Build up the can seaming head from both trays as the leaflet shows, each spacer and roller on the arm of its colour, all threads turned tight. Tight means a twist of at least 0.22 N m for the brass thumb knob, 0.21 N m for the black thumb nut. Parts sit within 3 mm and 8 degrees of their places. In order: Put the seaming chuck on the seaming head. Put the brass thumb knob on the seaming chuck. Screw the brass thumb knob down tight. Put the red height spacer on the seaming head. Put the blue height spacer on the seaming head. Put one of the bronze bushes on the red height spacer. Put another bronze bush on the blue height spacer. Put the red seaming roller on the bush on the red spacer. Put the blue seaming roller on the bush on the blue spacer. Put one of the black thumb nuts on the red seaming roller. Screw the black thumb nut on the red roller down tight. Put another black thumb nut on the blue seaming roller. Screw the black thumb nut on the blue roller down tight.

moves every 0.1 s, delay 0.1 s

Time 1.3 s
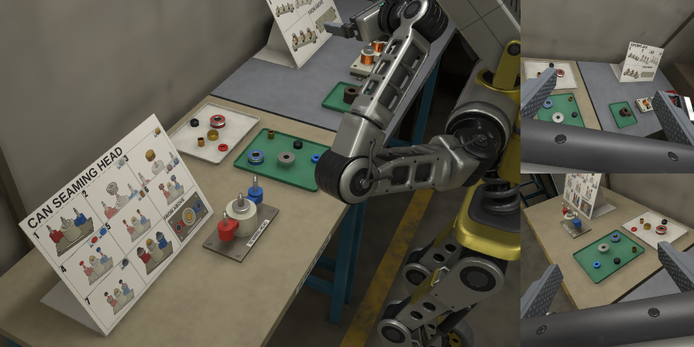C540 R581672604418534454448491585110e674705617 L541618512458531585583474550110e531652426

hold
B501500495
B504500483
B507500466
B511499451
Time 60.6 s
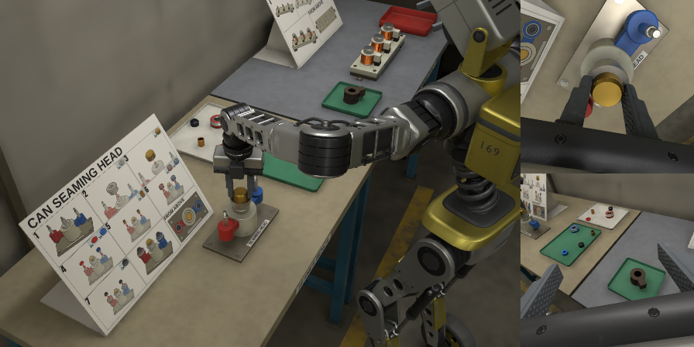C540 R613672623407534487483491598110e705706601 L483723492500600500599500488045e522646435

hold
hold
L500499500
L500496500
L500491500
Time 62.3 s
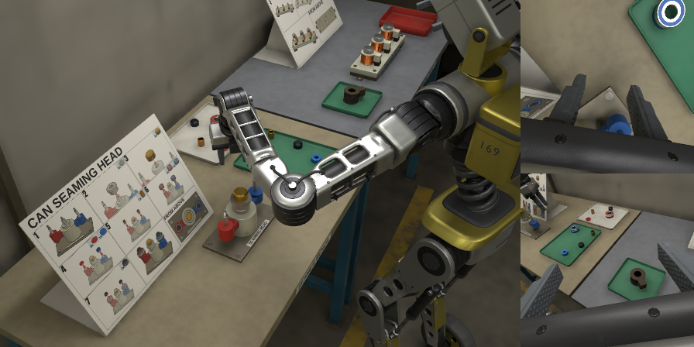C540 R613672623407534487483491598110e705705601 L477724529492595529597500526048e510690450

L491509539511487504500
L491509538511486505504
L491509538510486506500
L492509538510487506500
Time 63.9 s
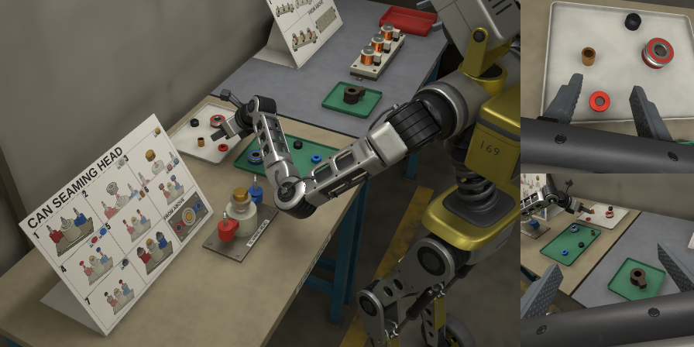C540 R613672623407534487483491598110e705706601 L465737575445569547564500576055e515716482

L500505499500498500486
L499514498500494500500
L499523498500494500500
L500525499e504506500
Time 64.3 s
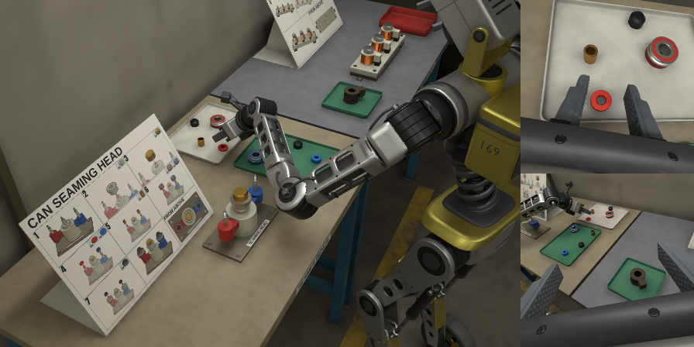C540 R613672623407534487483491598110e705706601 L465742574442569544560500580041e517718482

L500520500500499500500e500500497
L500511499e498498498
Le499498499
L500500500
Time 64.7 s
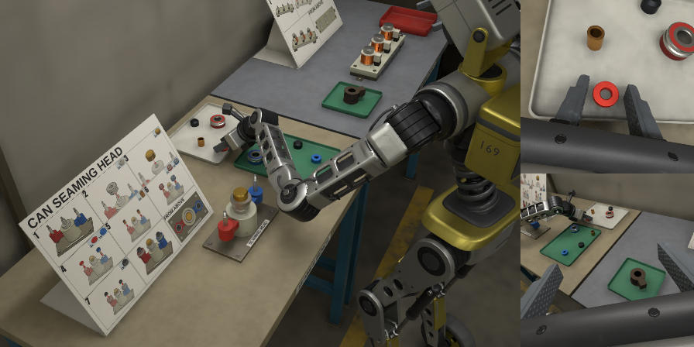C540 R613672623407534487483491598110e705706601 L465749574441569543559500581041e517718482

L500500500500500500460
hold
hold
hold
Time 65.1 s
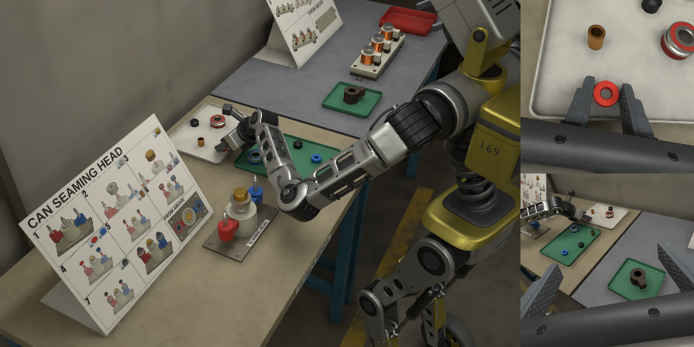C540 R613672623407534487483491598110e705706601 L465749574441569543559500581029e517718482

hold
hold
L500489500
L500476498
L500465488500498500500
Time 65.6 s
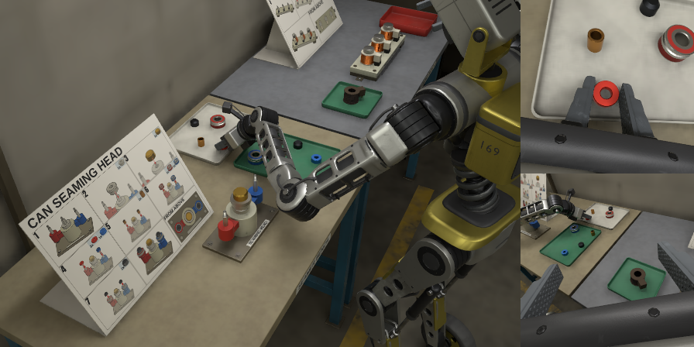C540 R613672623407534487483491598110e705706601 L465744574441569543559500581029e516717481

L502461476500497500500
L503468463500496500500
L503480453500495500500
L503487447500495500500
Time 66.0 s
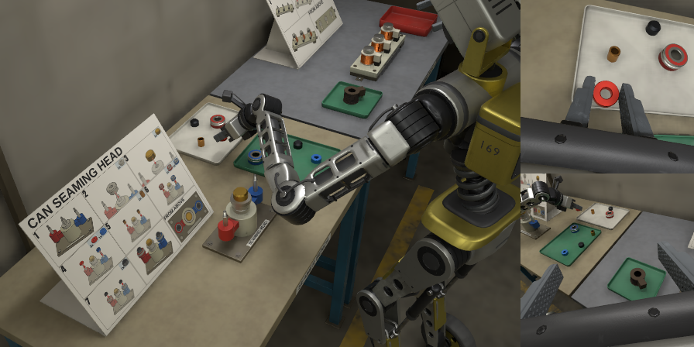C540 R613672623407534487483491598110e705706601 L466730559439568539554500584029e514711469

L504488446500495499500
L504489448500495499500
L503490451499495500500
L503492460499496500500e503451461
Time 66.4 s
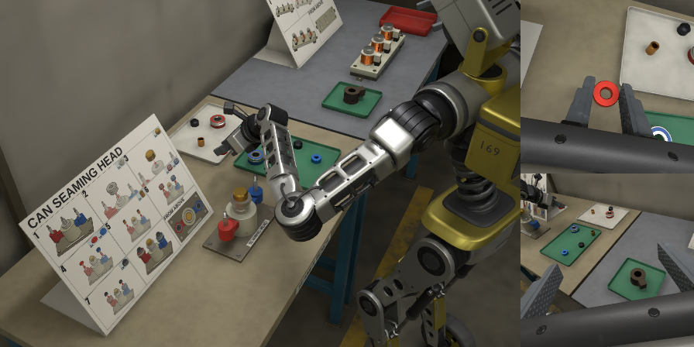C540 R613672623407534487483491598110e705706601 L468725536436568535548500588029e515697447

L503494472e503457473
L503496480500498499500e506478482
L502496481e513505486
L502495478500498500500e521524486
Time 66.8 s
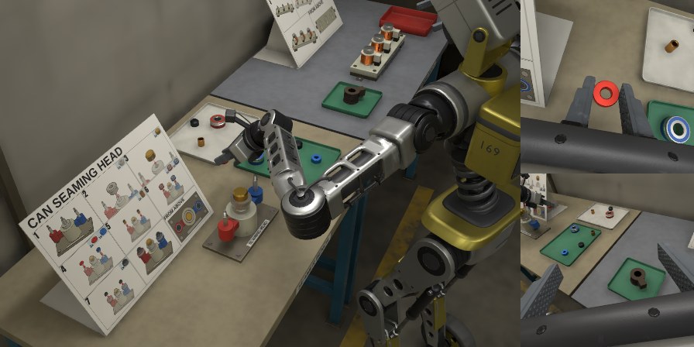C540 R613672624407534487483491598110e705706601 L469723526436569533546500589029e518688437

L502492466500497500500e532534482
L503489454500495501500e541535480
L503489448500495501500
L503488447500495500500
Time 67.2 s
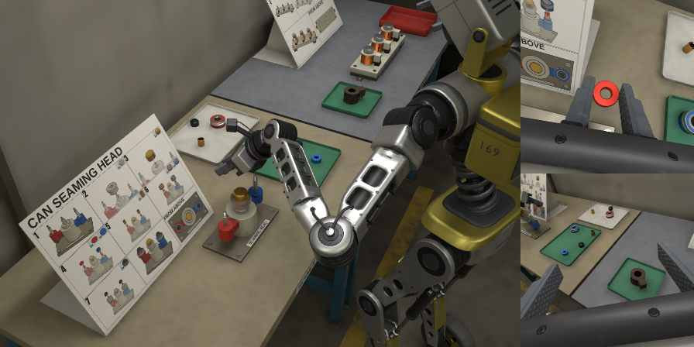C540 R613672623407534487483491598110e705706601 L470719508434569530540499592029e535702429

L503488447499495500500
L504488448499495500500
L504491453500495500500e534508491
L503494459500496500500
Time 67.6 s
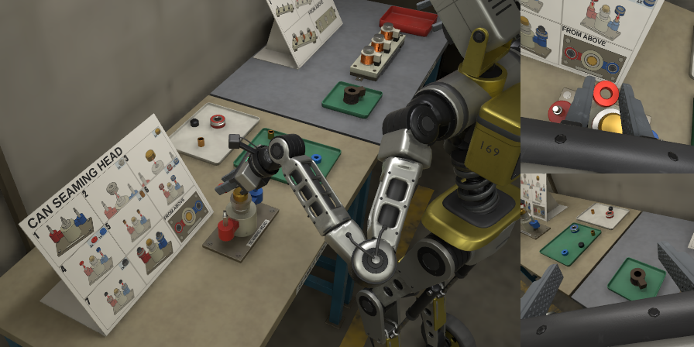C540 R613672623407534487483491598110e705706601 L472714485432569524534500594029e552708424

L501501472
L500508484500499500500
L500508493
hold
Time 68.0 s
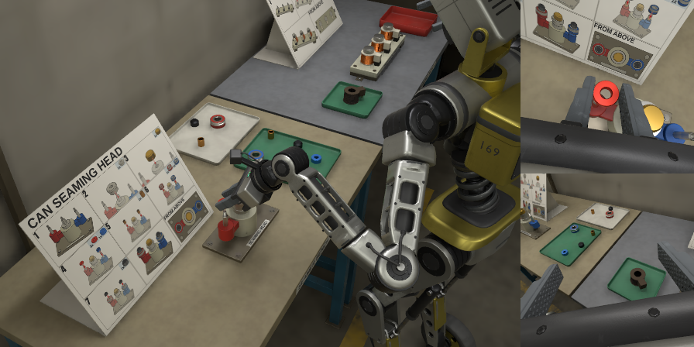C540 R613672623407534487483491598110e705706601 L472716476431569523532500595029e560710423

hold
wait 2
L500503499
L500506497
L500510497
